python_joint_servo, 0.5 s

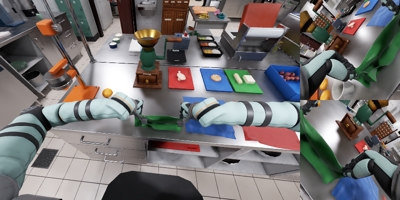R joints 68 57 -75 132 64 -93 111, 408 -113 963, 0 0 -100, 98 20 0, 0, tips 12 32 105, 21 38 104, 2 42 105. L joints 52 46 -57 130 67 -111 107, 407 92 963, 0 0 -100, -98 19 0, 0, tips 13 -29 105, 17 -42 105, 4 -40 106. Torso joints 299. Base. Head 6 46. Camera 109 8 1424, 64 7 -76, 10 -100 -1
right.servo_j([1.182, 0.998, -1.313, 2.302, 1.122, -1.620, 1.943])
right.gripper.move(0.000)
right.move_thumb(0.012, 0.032, 0.105)
right.move_index(0.021, 0.038, 0.104)
right.move_middle(0.002, 0.042, 0.105)
left.servo_j([0.902, 0.796, -0.992, 2.269, 1.167, -1.930, 1.866])
left.gripper.move(0.000)
left.move_thumb(0.013, -0.029, 0.105)
left.move_index(0.017, -0.042, 0.105)
left.move_middle(0.004, -0.040, 0.106)
torso.move(0.299)
base.move(0.000, 0.000, 0.000)
head.move(0.098, 0.799)

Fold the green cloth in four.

right.servo_j([1.128, 0.943, -1.324, 2.128, 1.010, -1.469, 1.793])
right.move_thumb(0.015, 0.053, 0.097)
right.move_index(0.016, 0.029, 0.101)
right.move_middle(0.003, 0.036, 0.102)
left.servo_j([0.859, 0.781, -1.000, 2.105, 1.016, -1.674, 1.613])
left.move_thumb(0.015, -0.047, 0.098)
left.move_index(0.016, -0.029, 0.099)
left.move_middle(0.004, -0.035, 0.102)
head.move(0.100, 0.799)
